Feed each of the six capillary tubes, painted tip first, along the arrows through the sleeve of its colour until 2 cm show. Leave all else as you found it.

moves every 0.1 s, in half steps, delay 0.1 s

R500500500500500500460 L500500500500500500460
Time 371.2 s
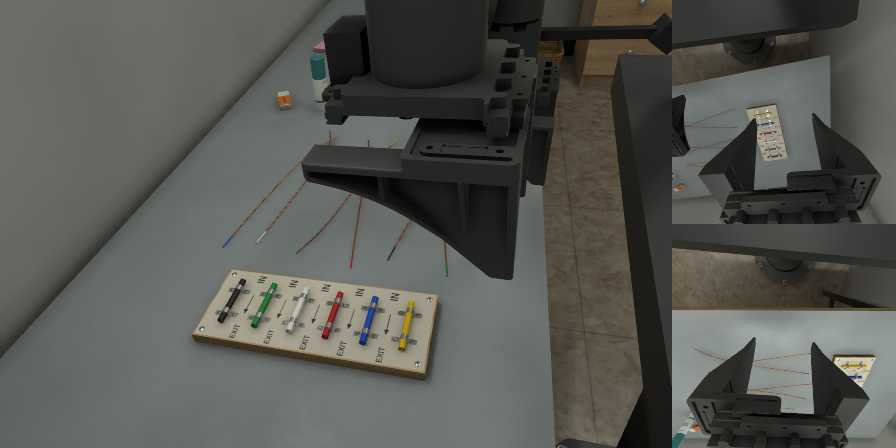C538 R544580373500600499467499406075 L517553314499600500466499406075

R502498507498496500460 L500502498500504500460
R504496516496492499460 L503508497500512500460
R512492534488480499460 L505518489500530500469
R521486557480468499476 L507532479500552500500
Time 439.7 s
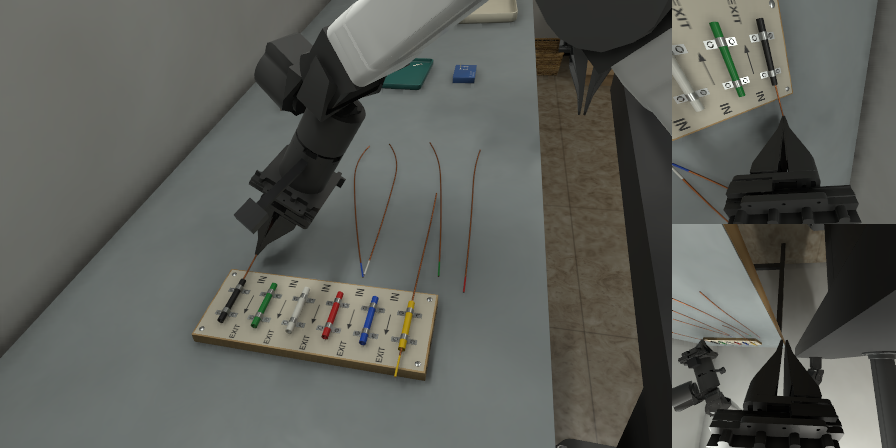C538 R570588412471567432592499460004 L464599371447583519422444527000

L483482469
L485480476503502505500
L489480485
hold
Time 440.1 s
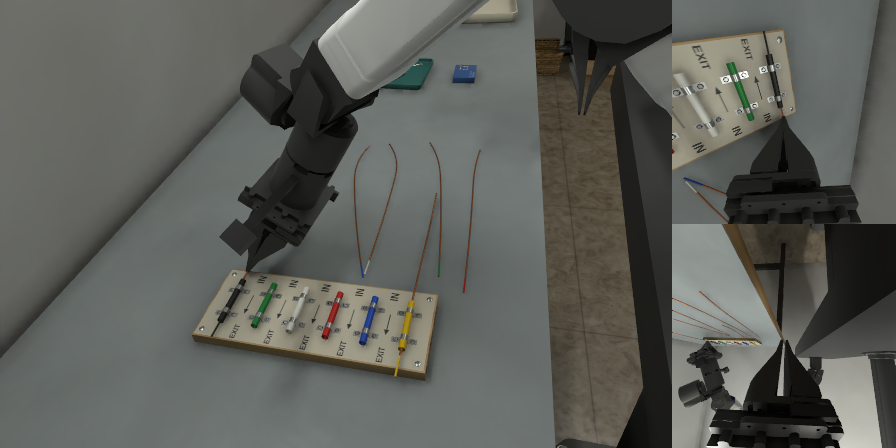C538 R570588412471567432592499460004 L462599365447583518422444527000

L492480498
hold
hold
hold
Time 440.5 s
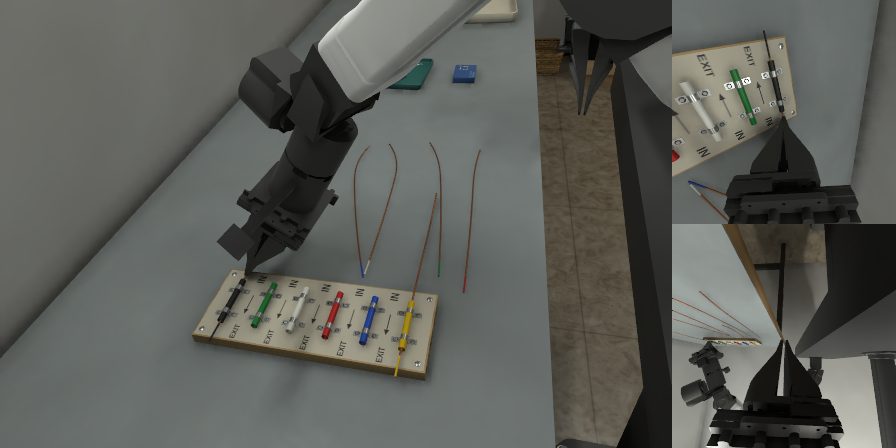C538 R570588412471567432592499460004 L462599364447583518422444528000

hold
L493480502503500505514
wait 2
L499484498
hold
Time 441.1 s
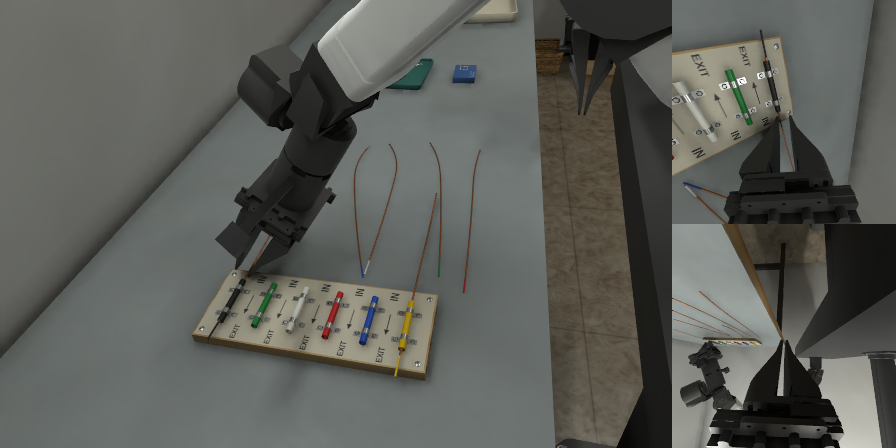C538 R570588412471567432592499460004 L461598364446582519423443527014

hold
hold
L506482499502500500500
L516476504502500499500
L534474511503498495500
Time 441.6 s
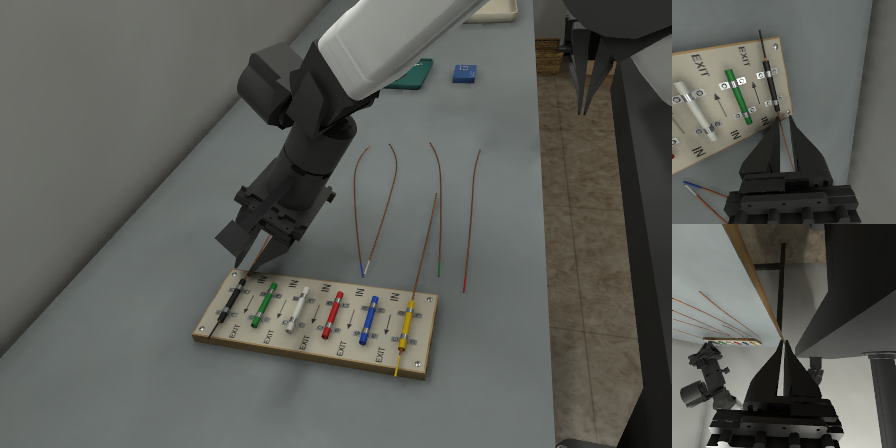C538 R570588412471567432592499460004 L462597365446582519423442527014

L557478526503500486504
L585490550503500478500
L601502566503498470500
L609504574504496466500
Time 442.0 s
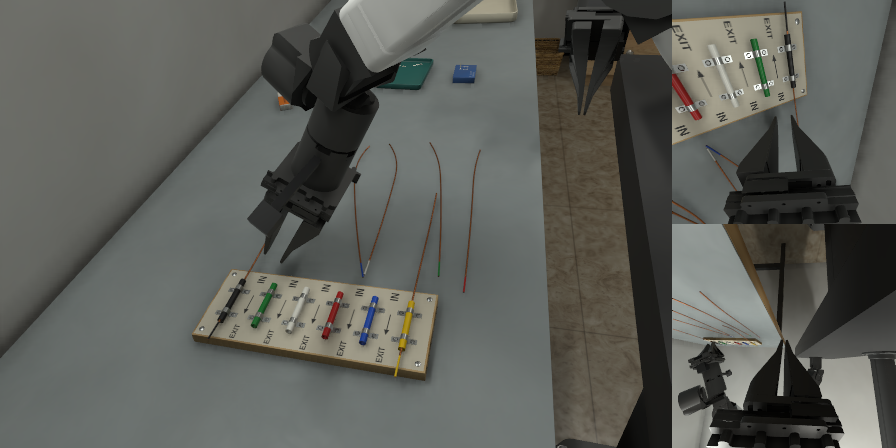C538 R570588412471567432592499460004 L474597369454587519417451526018

L616512572503494464500
L630522557495492460500
L644526544490492458500
L645520531485490461500
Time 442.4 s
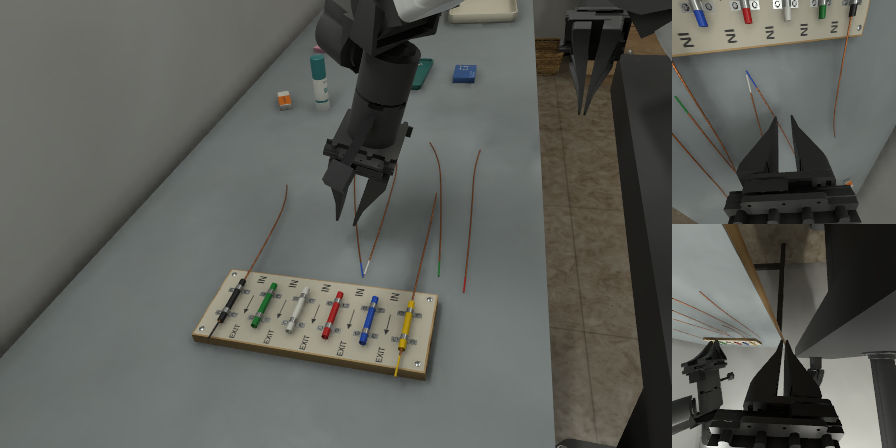C538 R570588412471567432592499460004 L496597382474595519407470522018

L638510524484490465500
L615500518484490471500
L592498512487492478500
L563508505491494485500
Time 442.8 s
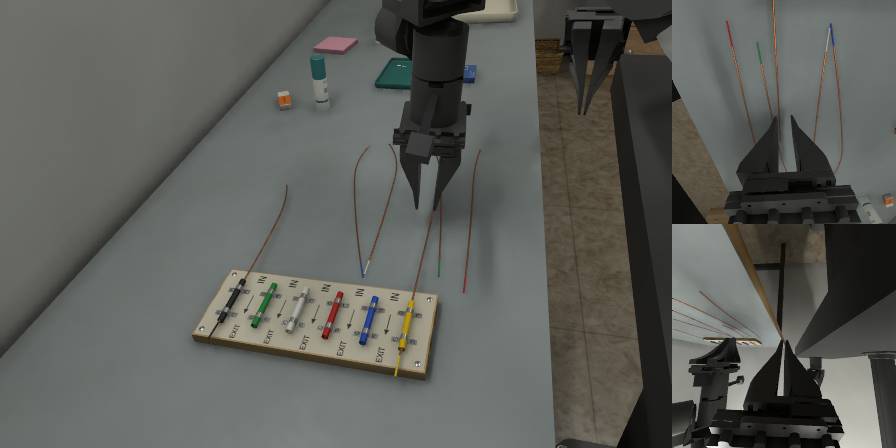C538 R570588412471567432592499460004 L519598386494599509402492518018

L538518497492496490500
L521522497
L512520495
hold
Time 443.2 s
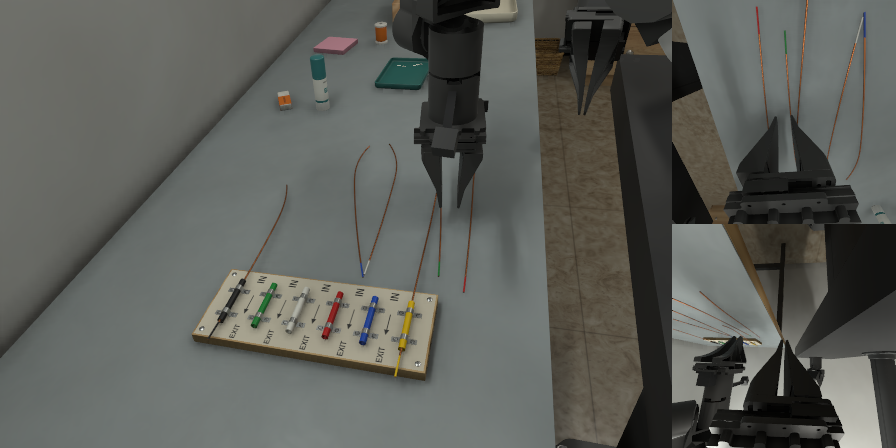C538 R570588412471567432592499460004 L525599387498600506401497516018

L507514496
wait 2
L505522495
L503532495496498499500
L503536495
L503536495498500501500
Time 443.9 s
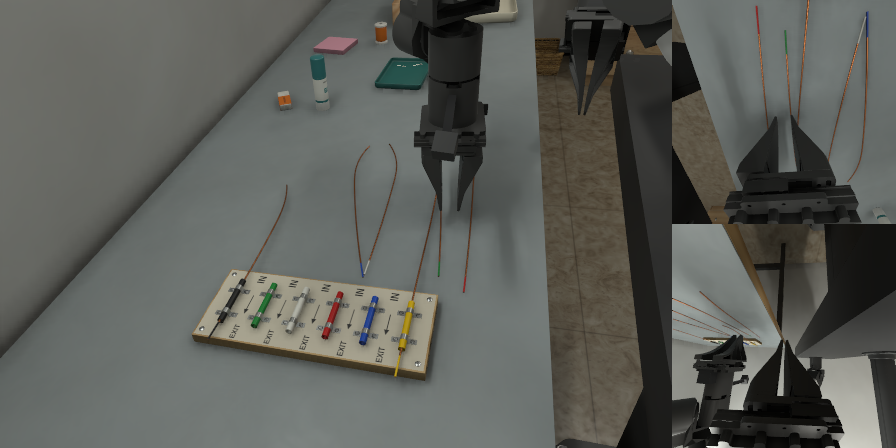C538 R570588412471567432592499460004 L525600387498600506401497516018

L505532495
L504530493
L501524494
L501524496
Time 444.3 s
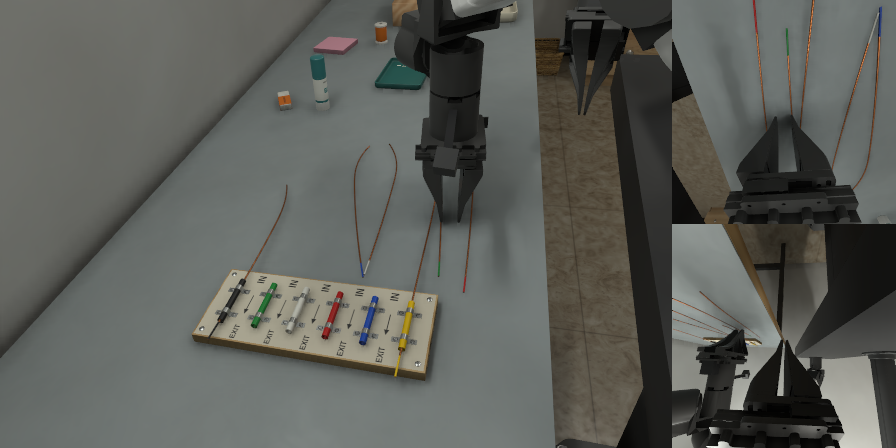C538 R570588412471567432592499460004 L525604386497600506401496516018

L503526497
L501530496
L501534496
L501536496
L501538496
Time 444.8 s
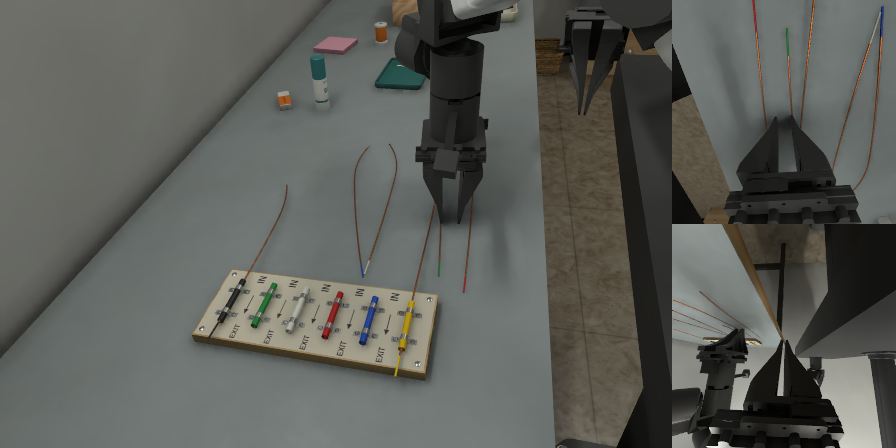C538 R570588412471567432592499460004 L525605386497600506401496516018

hold
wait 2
L499530496
L497524497
L495514497499500498500
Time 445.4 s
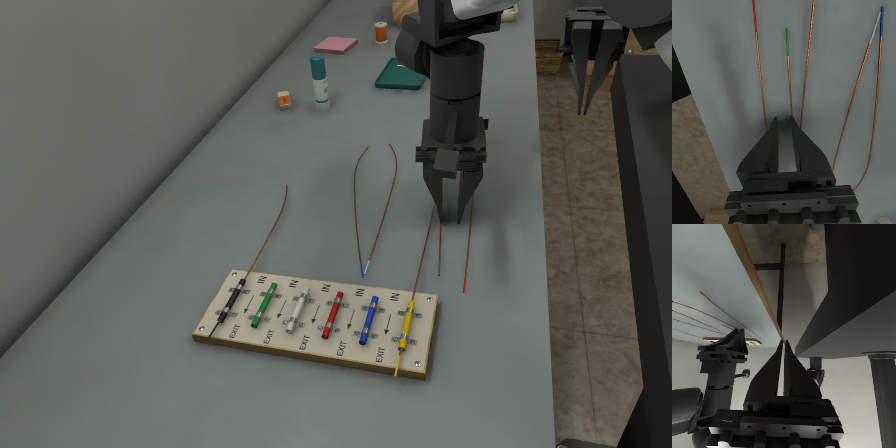C538 R570588412471567432592499460004 L525605386497600506401496516018

L488506497
L486504499
L485506501
L489510502
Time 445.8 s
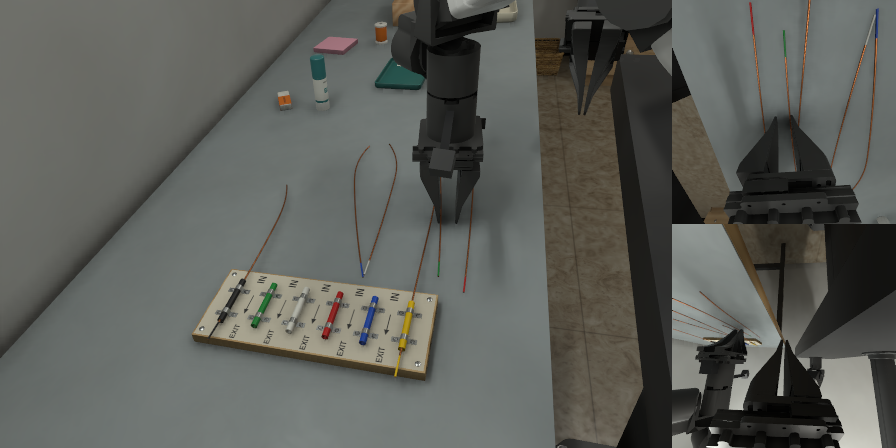C538 R570588412471567432592499460004 L524604386498600506401497516018

L493512502
L495514503
L498518501
L498522501
L496526499
L497530497499502498500
L499532498
L499534498
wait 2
L499534498499500498497
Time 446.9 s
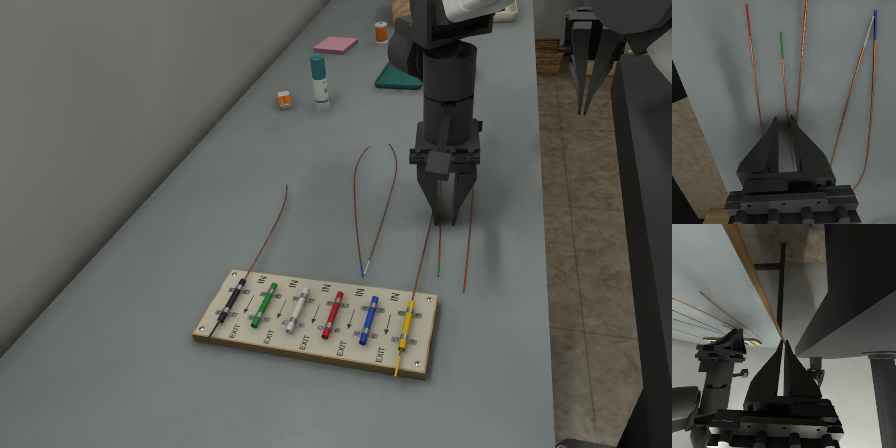C538 R570588412471567432592499460004 L523605386498600506401497516018

hold
L499534498499502498497
hold
L501536496499500498497
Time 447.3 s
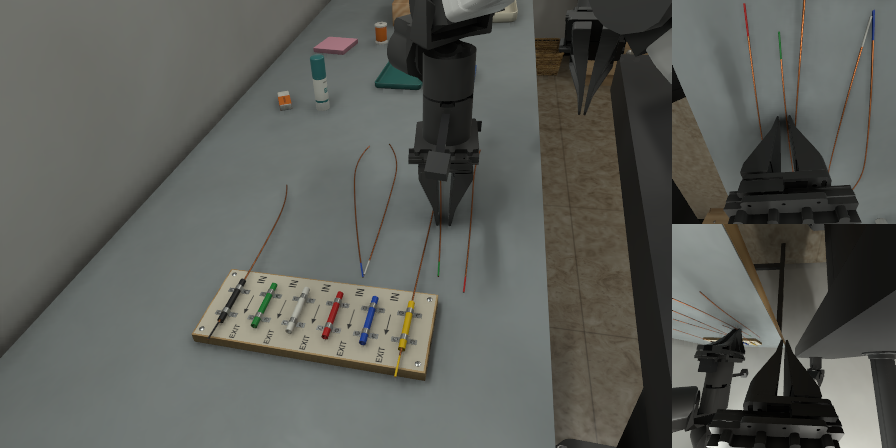C538 R570588412471567432592499460004 L523605386497600506401496516012

hold
L501536496499500498497
hold
L501536496497500497497
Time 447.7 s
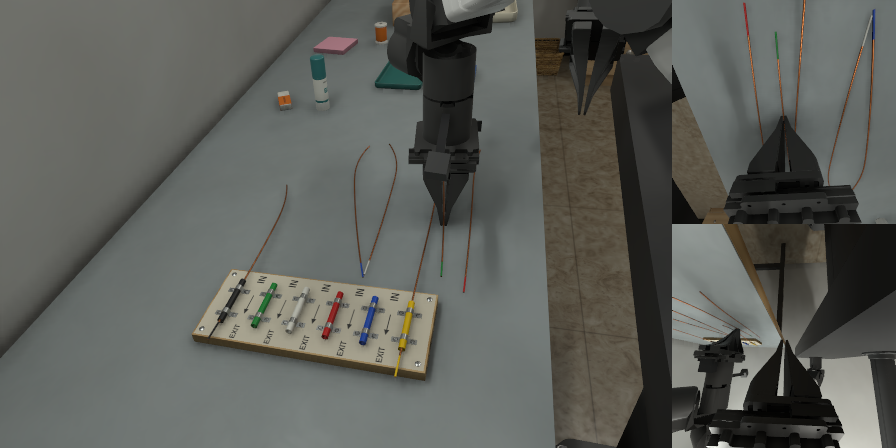C538 R570588412471567432592499460004 L523605386497600506401496516002

hold
L499530496
L499522498499500498500
L498504500
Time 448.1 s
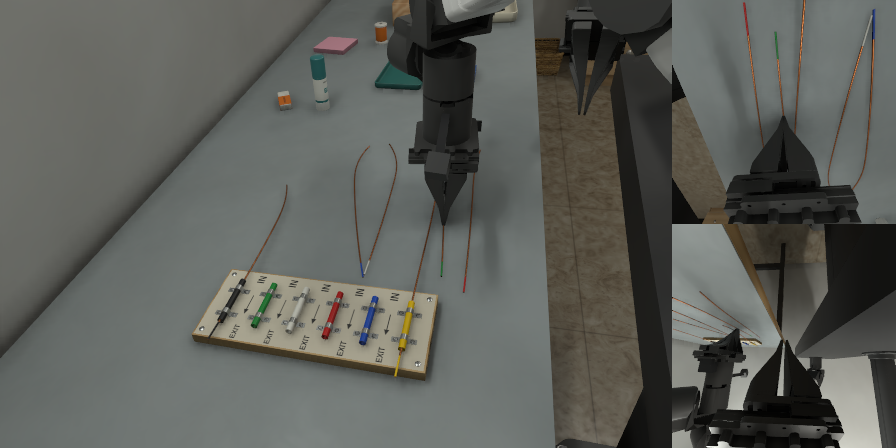C538 R570588412471567432592499460004 L523605386497600506401497516000

L495480503500500500500
L490452508501500502500
L482430514505502505500
L465424518510502511500
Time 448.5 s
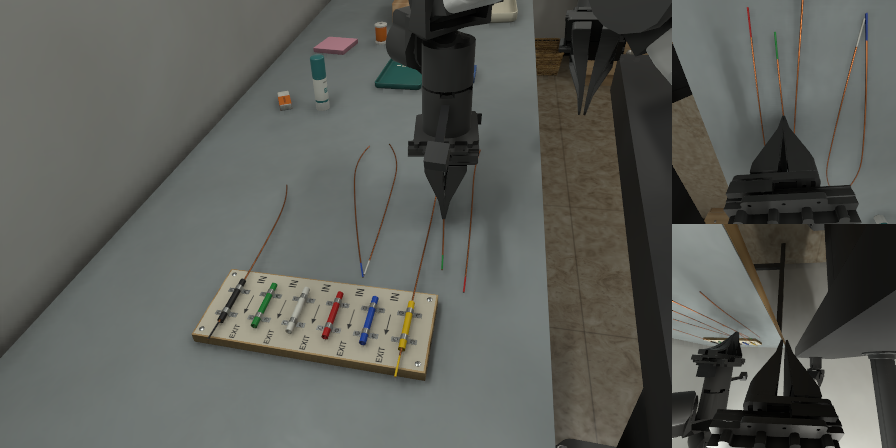C538 R570588412471567432592499460004 L522601386498600505401497516000

L444436519512504517500
L417454521514504526500
L388468522513506532500
L367476523514506536500
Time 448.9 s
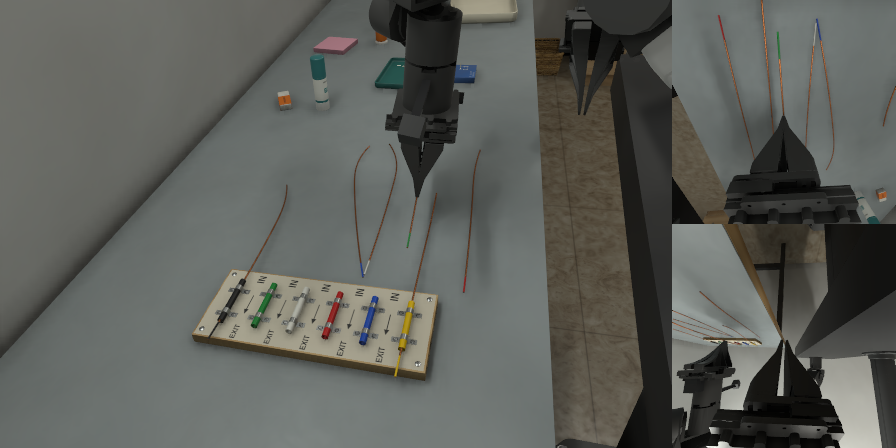C538 R570588412471567432592499460004 L512594388487599510403486518000

L357486522511504540500
L367502513505502538500
L385514500500502533500
L409520486496500524500
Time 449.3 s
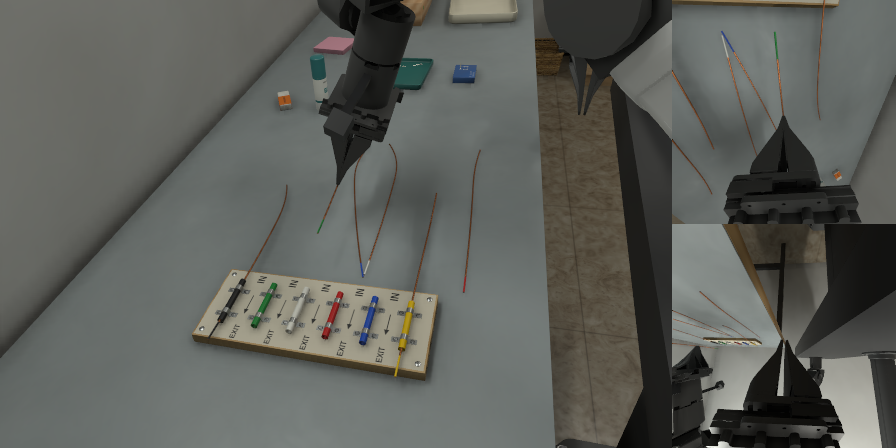C538 R570588412471567432592499460004 L488590392464592518410461518000

L433520477496500516500
L459520473496500507500
L481526469496500501500
L497524468494500499500
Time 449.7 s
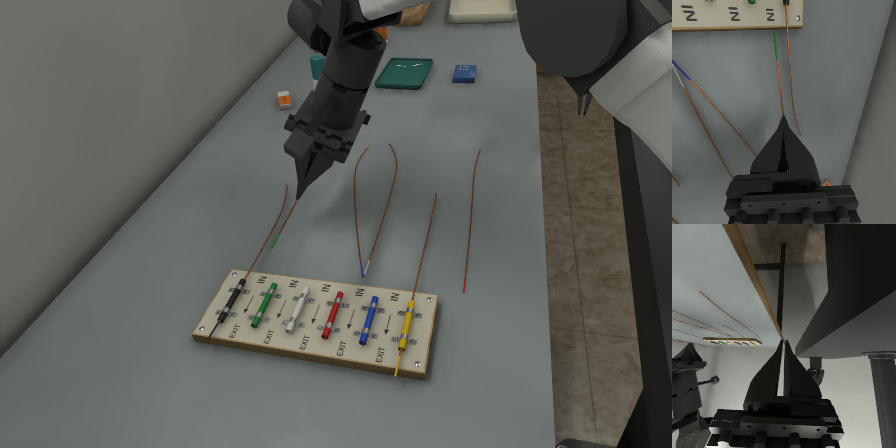C538 R570588412471567432592499460004 L477593389456588517413454519000

L499510479
L496490493
hold
hold
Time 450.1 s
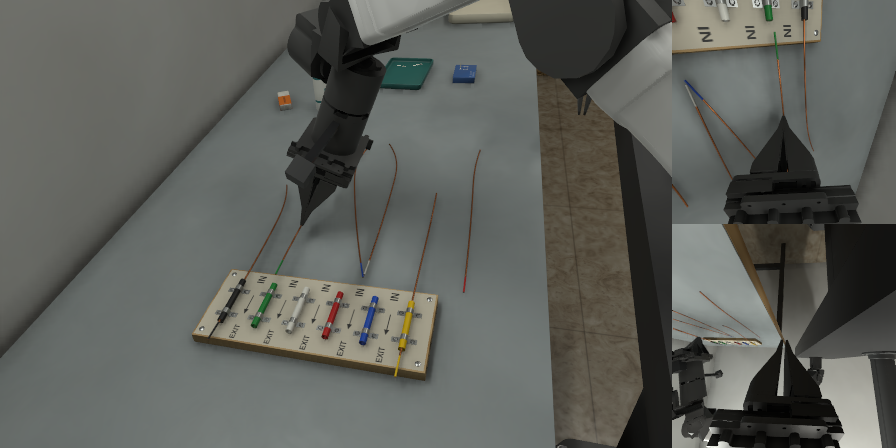C538 R570588412471567432592499460004 L478598385459590513412457521000

hold
hold
hold
hold
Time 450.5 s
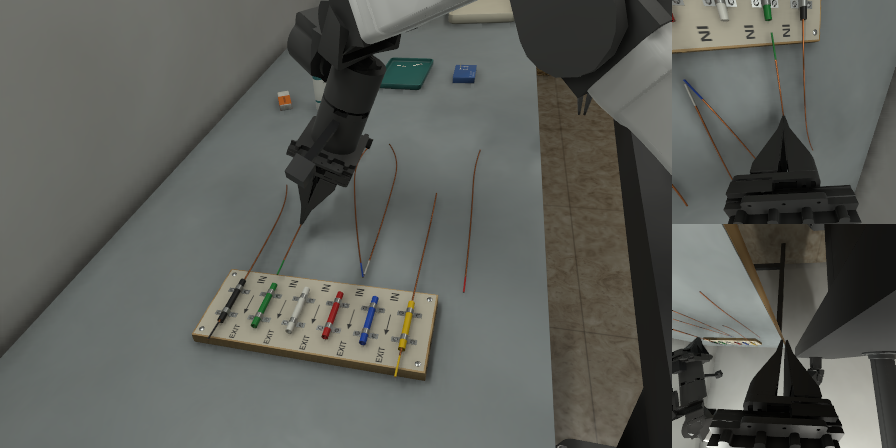C538 R570588412471567432592499460004 L478598385458590513412457521000

hold
hold
hold
hold
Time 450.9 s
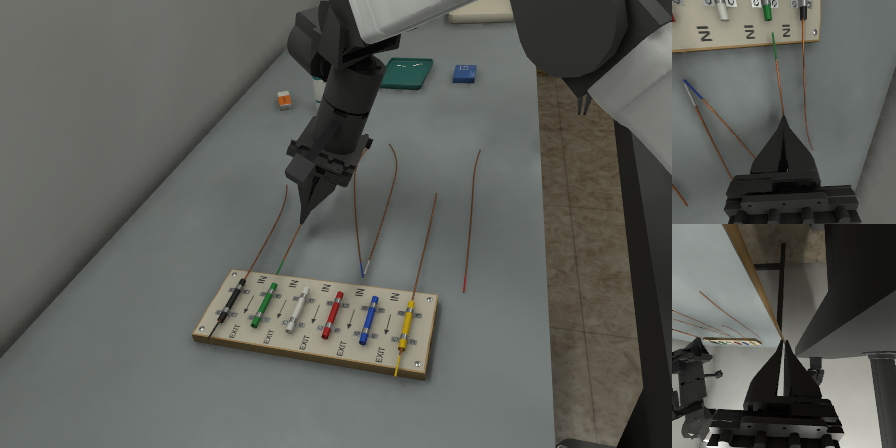C538 R570588412471567432592499460004 L478598385458590513412456521000

L492488498506496499500
L493498494507492496500
L491500494507492496500
L491498494507494496500
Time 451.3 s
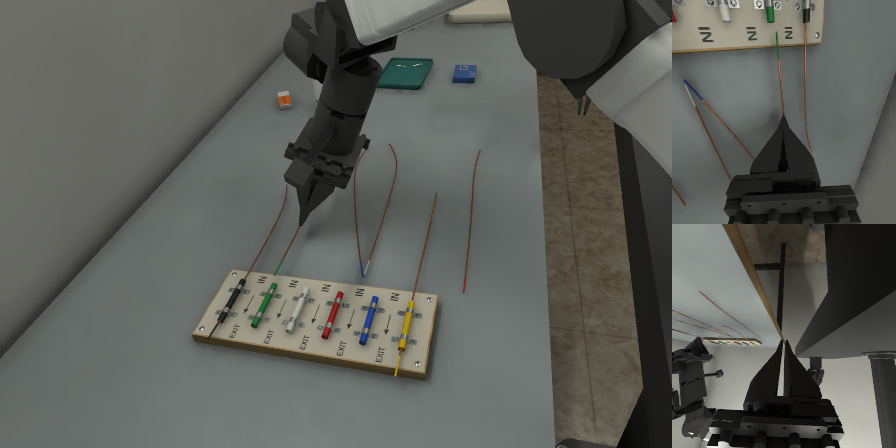C538 R570588412471567432592499460004 L477599384460591514411458518000

hold
L496494499505496497500
hold
hold
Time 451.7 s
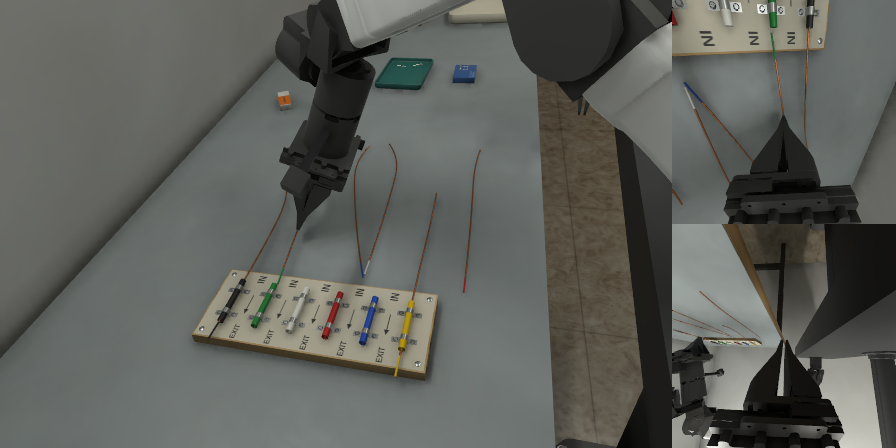C538 R570588412471567432592499460004 L476599383461591515410459515000

hold
hold
hold
hold
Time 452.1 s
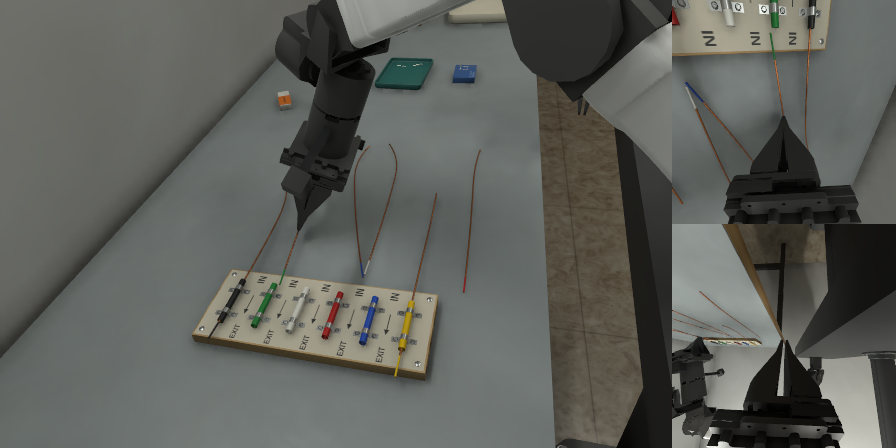C538 R570588412471567432592499460004 L477599383461591515410459515000

hold
hold
hold
hold
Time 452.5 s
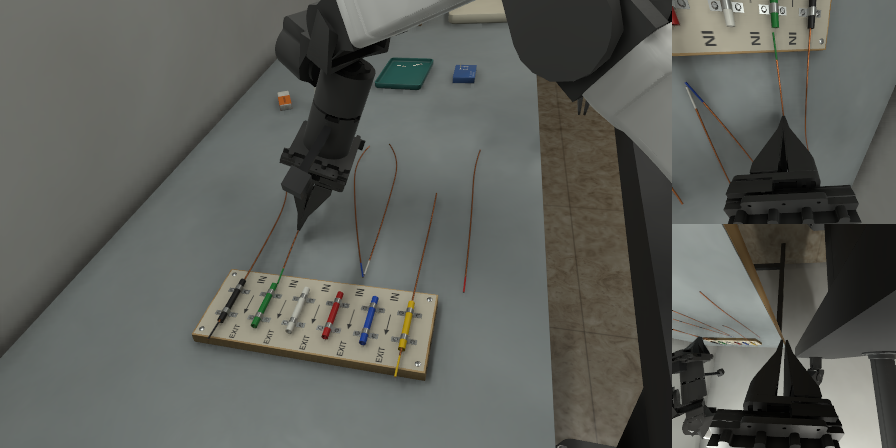C538 R570588412471567432592499460004 L477599383462591515410460515000

L494492501501502502500
L490492498500502502500
L488492491500498502500
L487492486501490502500
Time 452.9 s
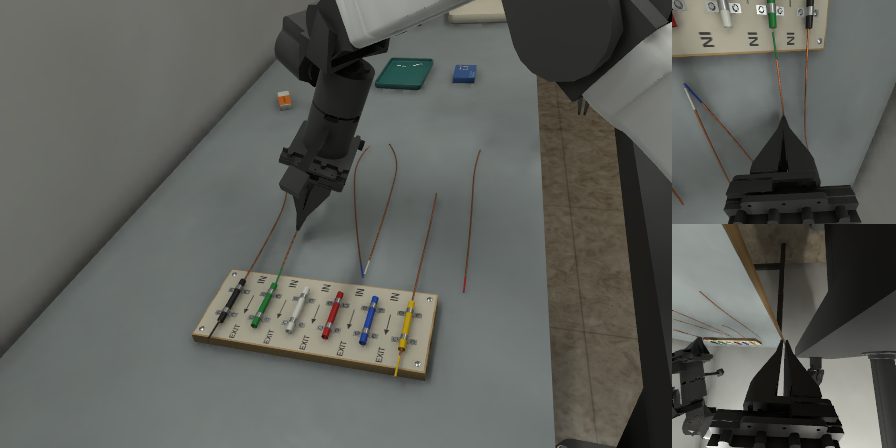C538 R570588412471567432592499460004 L476599383461591514410459516000

L488492489
L490492491501492502500
hold
hold
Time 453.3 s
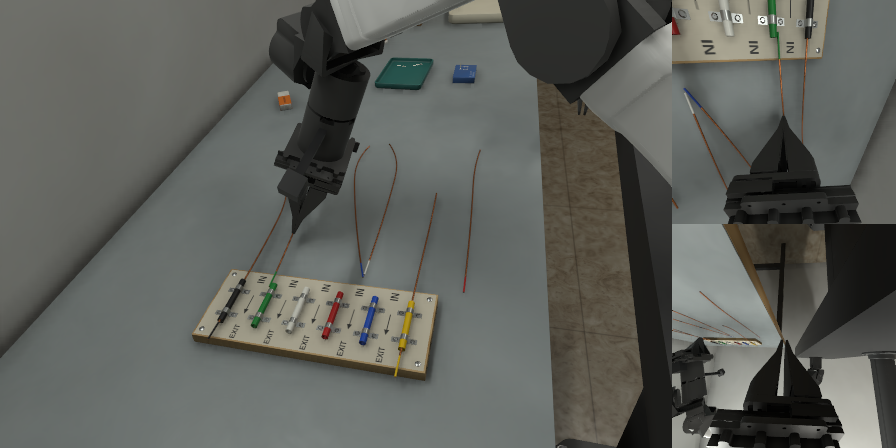C538 R570588412471567432592499460004 L475599381460591513410459513000

hold
hold
hold
hold
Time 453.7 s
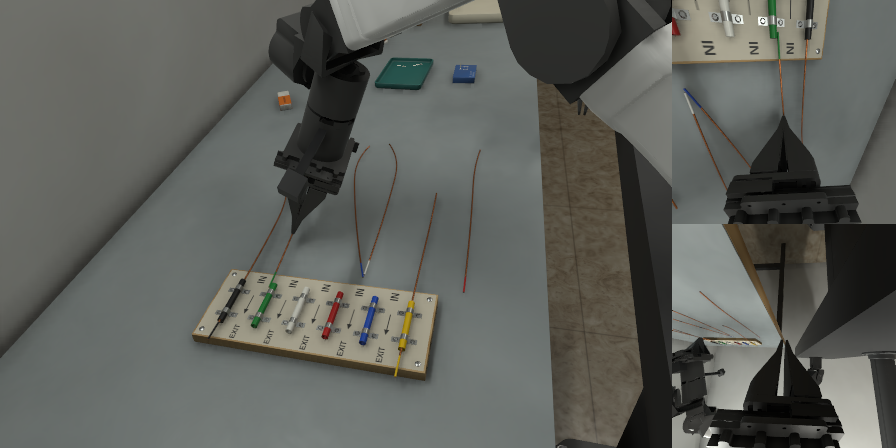C538 R570588412471567432592499460004 L475599381460591513410459513000

L505492512502506500500
L515494522500512500500
L514494520500512500500
hold
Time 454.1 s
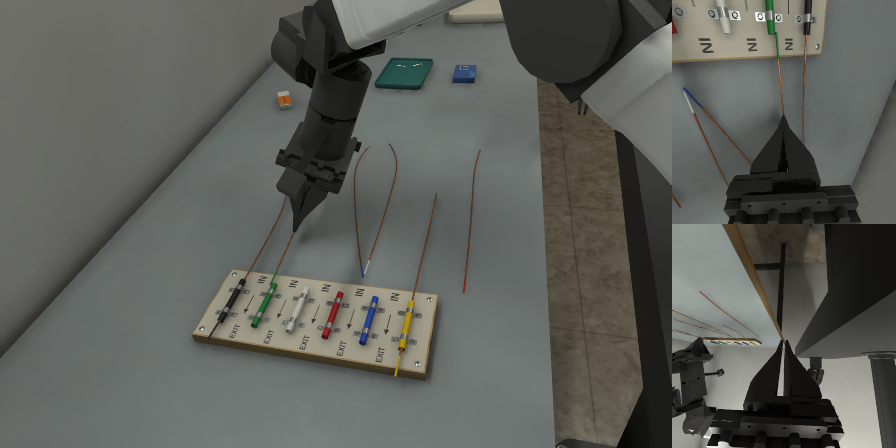C538 R570588412471567432592499460004 L476599383461591514410459516000

L501494504502500499500
L493494494504492499500
L495492497504492499500
L496492499504494501500
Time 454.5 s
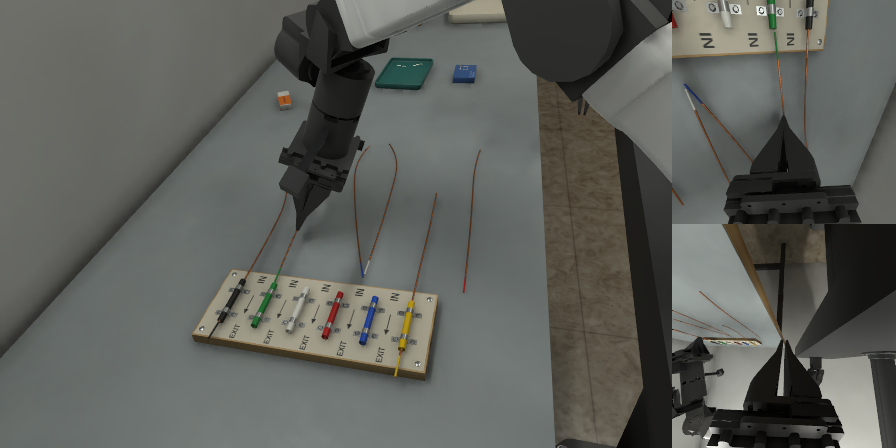C538 R570588412471567432592499460004 L476599383461591515410459515000

hold
hold
hold
hold
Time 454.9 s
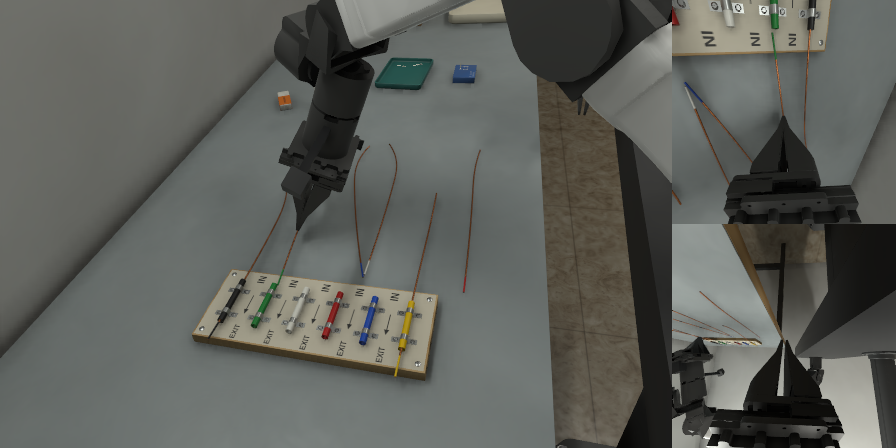C538 R570588412471567432592499460004 L476599383461591515410459514000

hold
hold
hold
hold
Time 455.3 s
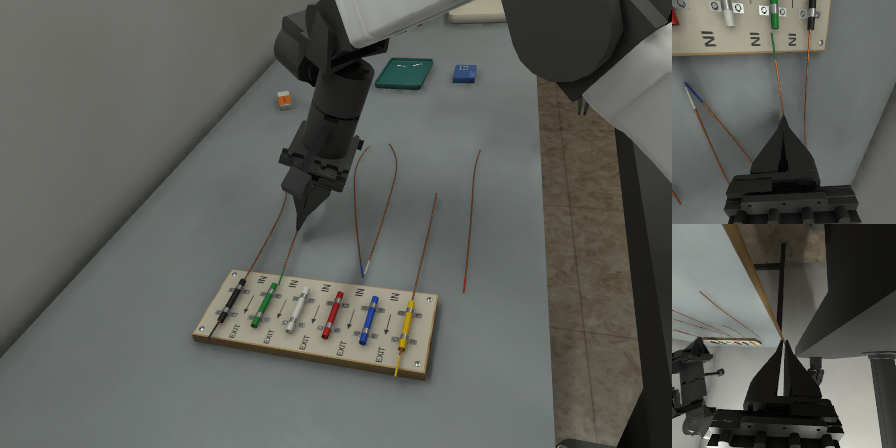C538 R570588412471567432592499460004 L476599383461591515410459514000

hold
hold
L498490501501500502500
L501488504501502502500
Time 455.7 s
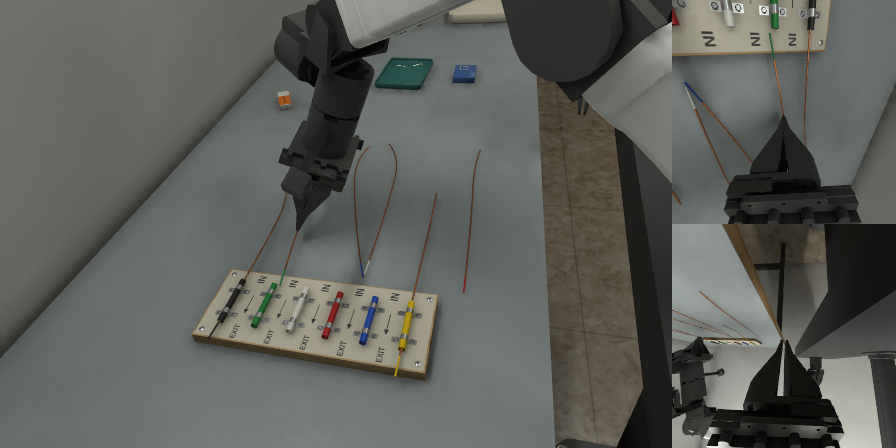C538 R570588412471567432592499460004 L476599383461591515410459514000

L506486510501506506500
L515482516500512508500
L525468514500512508500
L530450512501510506500
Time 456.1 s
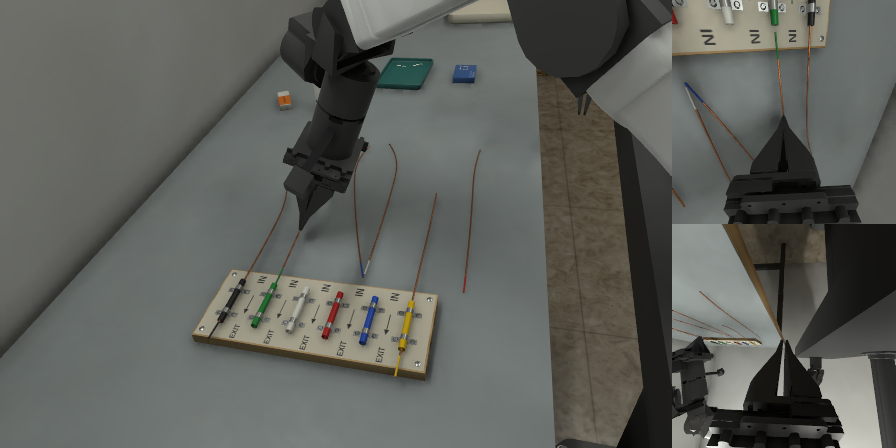C538 R570588412471567432592499460004 L478599384460590515411458519000

L539444510504506501500
L553450509503502495500
L578466509502498484500
L600484512498498473500
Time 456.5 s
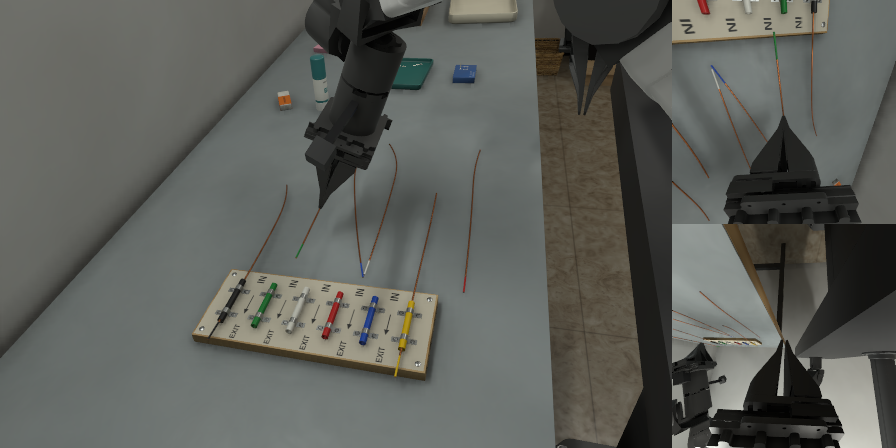C538 R570588412471567432592499460004 L486592386462591517411459521000

L616492512496496466500
L623488512496496464500
L619484509496494466500
L609484502495494470500
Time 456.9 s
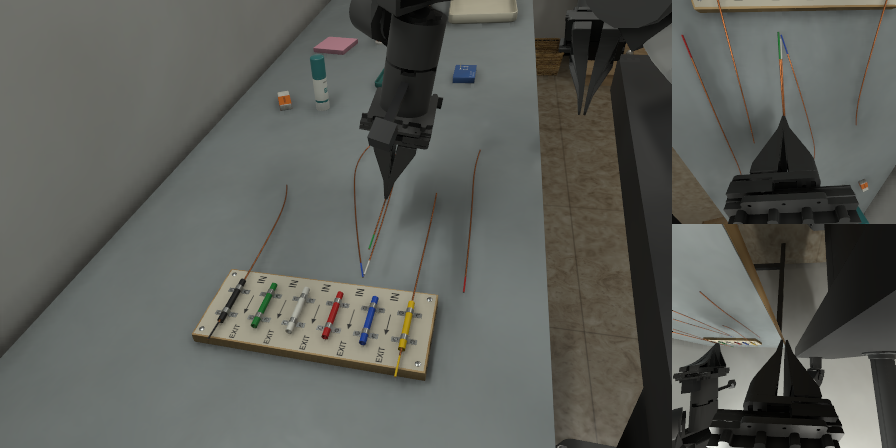C538 R570588412471567432592499460004 L508593387483598512404481520000

L584486500496494476500
L560494500498494485500
L536510503498496491500
L521530499497498495500
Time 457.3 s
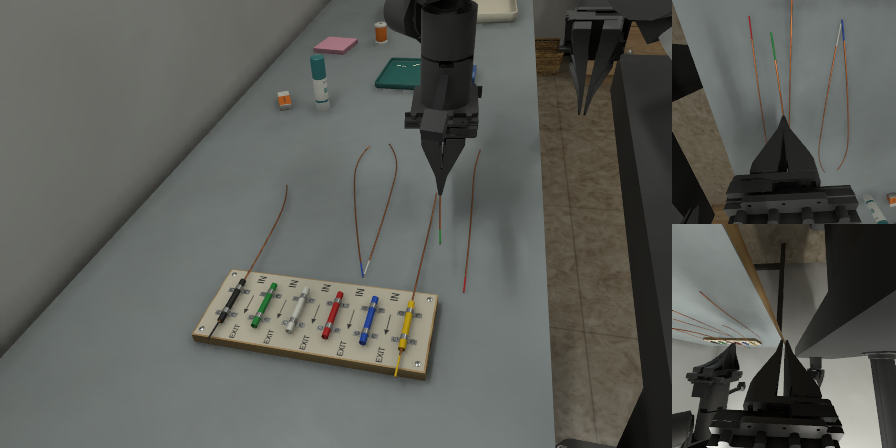C538 R570588412471567432592499460004 L523593387496600508402495517000

L514550493495500495500
L511564488493500496500
L511564490493500496500
L509556488
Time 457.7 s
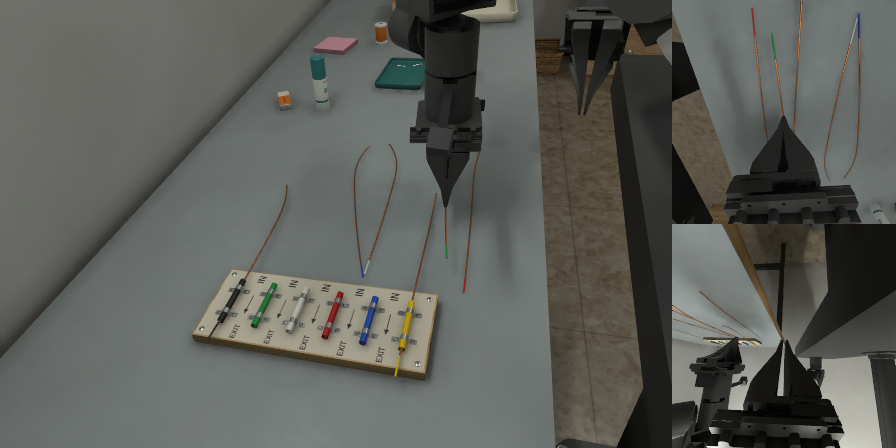C538 R570588412471567432592499460004 L524600387498600507401497516000

L508542492
L509532496
hold
L507518498
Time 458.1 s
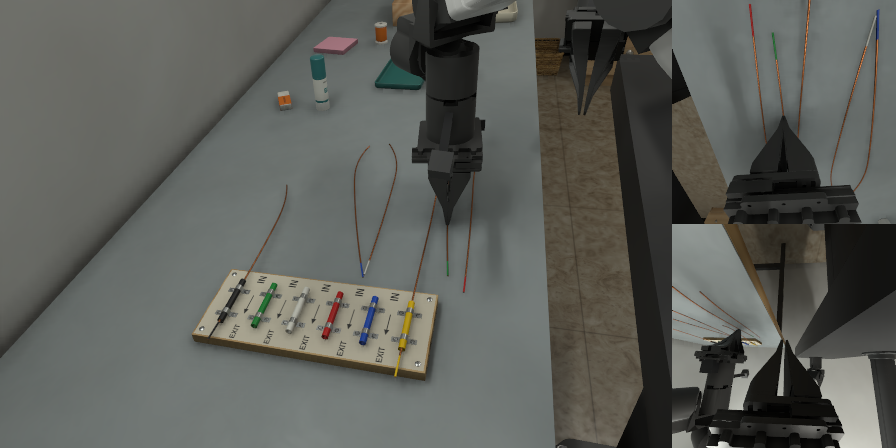C538 R570588412471567432592499460004 L525605386498600506401497516000

hold
hold
L507516496497500497510
L507518496497500497507
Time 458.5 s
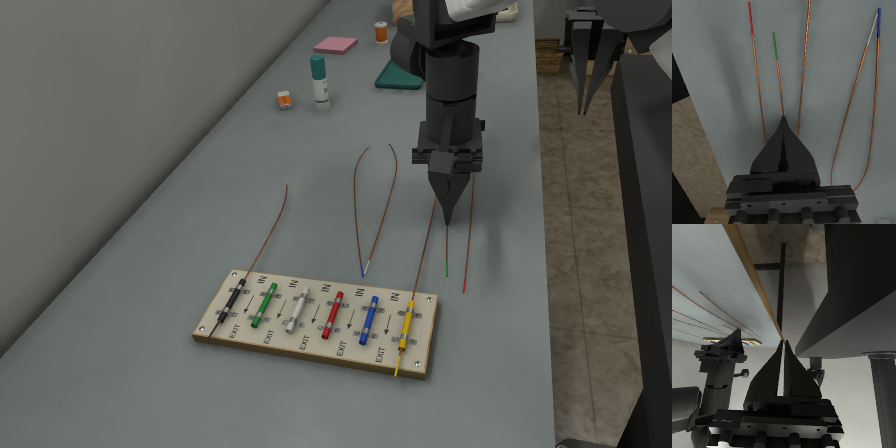C538 R570588412471567432592499460004 L525605386498600506401497516000

L505516497
hold
L505516495496500499510
hold
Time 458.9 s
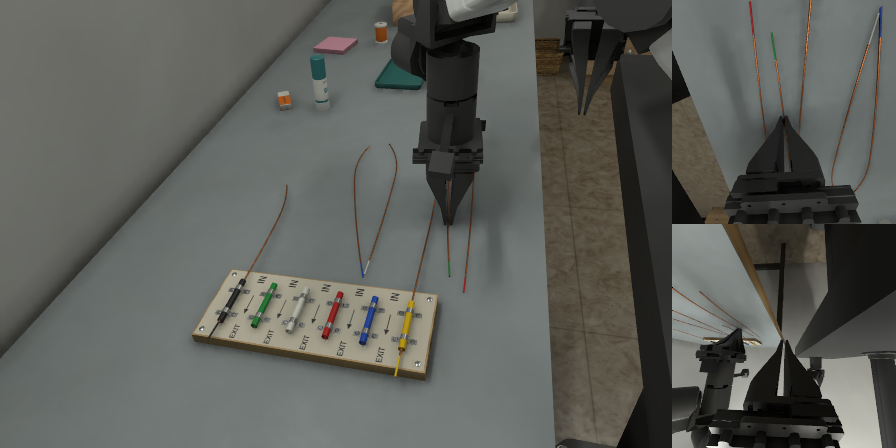C538 R570588412471567432592499460004 L525605386499600506401498517005

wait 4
L500514500
L500512502498500501500
L499512506
L498512510499498504500
L500514508
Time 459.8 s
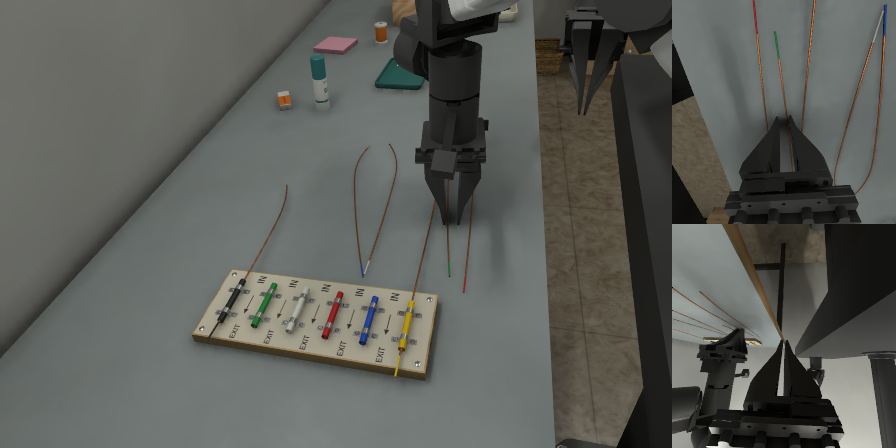C538 R570588412471567432592499460004 L526605386499600505401498517014

L501518506
L501524504
L501528502
L502530500
L502532500
L502534500498500501500
hold
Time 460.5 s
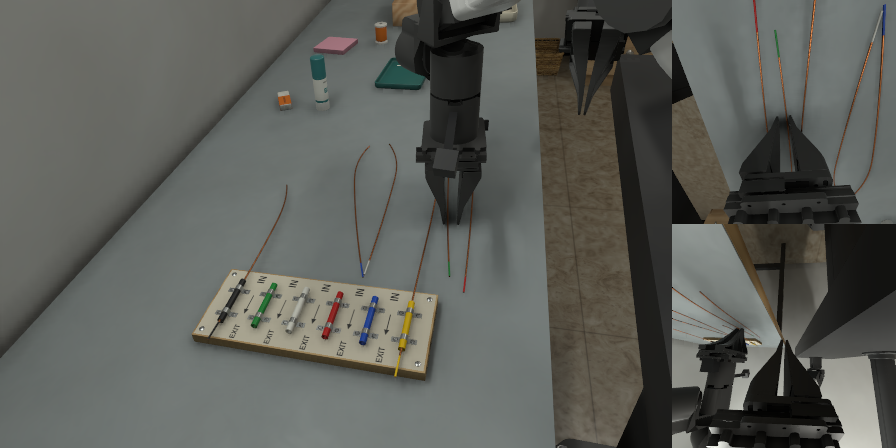C538 R570588412471567432592499460004 L526605386498600505401497516014

L502534500
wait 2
L502534500498500500497
hold
L502534500498500500497
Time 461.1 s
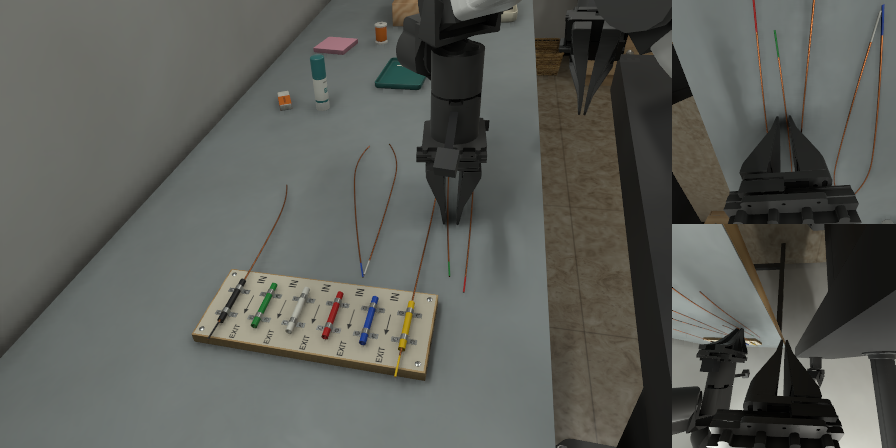C538 R570588412471567432592499460004 L526605386497600505401496517011

hold
L504534501498500500497
hold
L502534499
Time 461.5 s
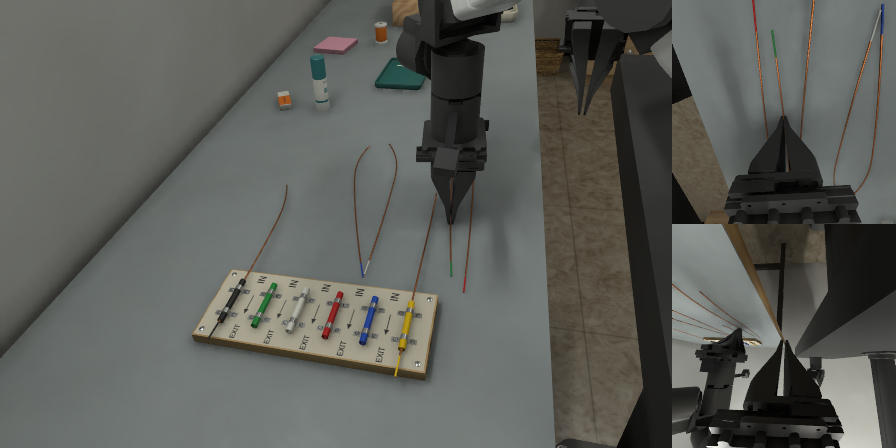C538 R570588412471567432592499460004 L526605387497600505401496517001

hold
L502530500
L500524500
L499506504500500498500
L500482508502500499500
L493454511504500501500
L481432512507502504500
L465428518510502509500
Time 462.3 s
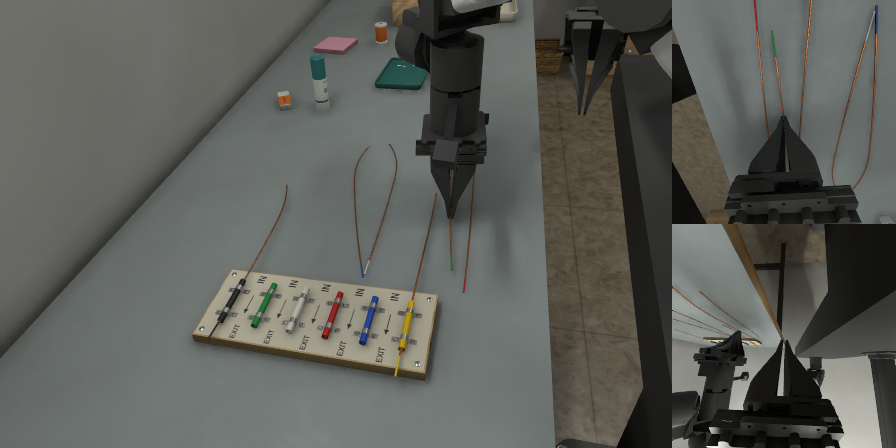C538 R570588412471567432592499460004 L525602387497600505401497516001

L439436520515504516500
L407452525517504525500
L381468524515506532500
L362478526513506538500
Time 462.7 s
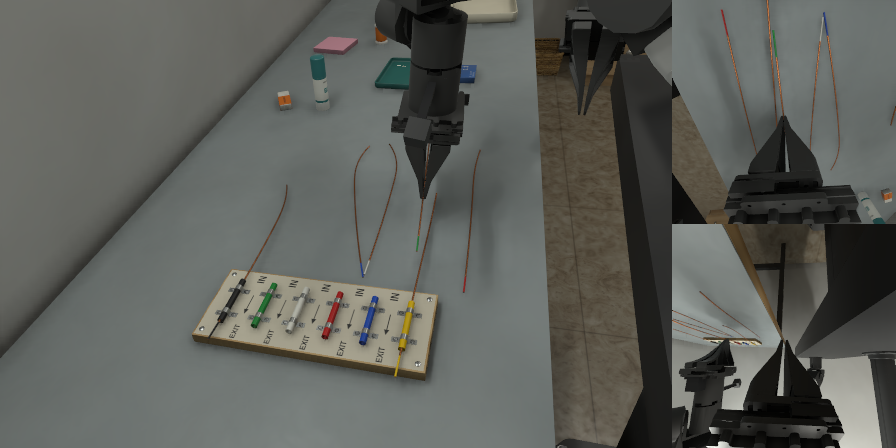C538 R570588412471567432592499460004 L513595389488599510403486518001

L355490520511504540500
L364504508503502538500
L384510494498500533500
L411514486496500524500
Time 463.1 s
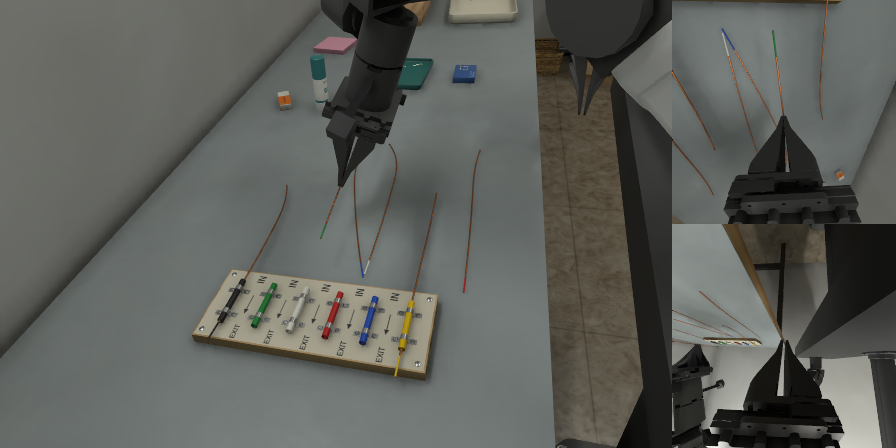C538 R570588412471567432592499460004 L488591392464592518410461519001

L434512482496500516500
L456512479
L475518475497500503500
L490522473494500499500
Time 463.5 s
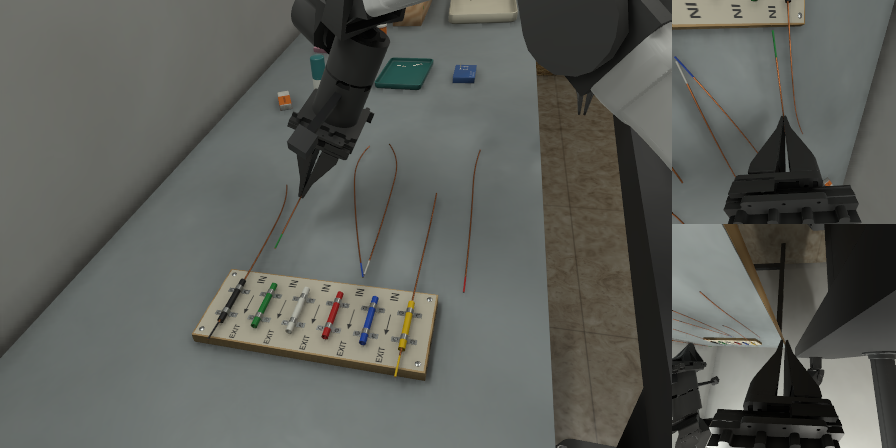C538 R570588412471567432592499460004 L478592390457588517413454519001

L497512479
L496498491
hold
hold
